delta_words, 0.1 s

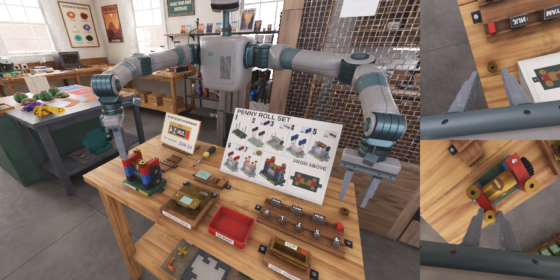R -340 384 637, 1 100 0, 26 0 -97, 26. L 463 465 466, 1 100 0, -82 1 58, 48. Base. Camera 538, 0 46 89, 100 1 0

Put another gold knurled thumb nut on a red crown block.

R right 1 down 8 tipaway 0 close 26 L right 0 B500500500
